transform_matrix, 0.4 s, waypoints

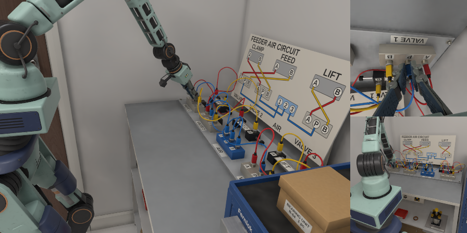R 648 296 73, 56 25 -79, -41 91 -1, 12. Base. Camera 272 -794 504, 23 87 -43, 97 -25 2
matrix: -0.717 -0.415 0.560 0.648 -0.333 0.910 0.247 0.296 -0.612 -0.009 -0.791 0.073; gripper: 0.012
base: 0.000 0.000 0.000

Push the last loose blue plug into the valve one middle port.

matrix: -0.718 -0.415 0.559 0.647 -0.338 0.910 0.240 0.295 -0.608 -0.017 -0.794 0.074; gripper: 0.027
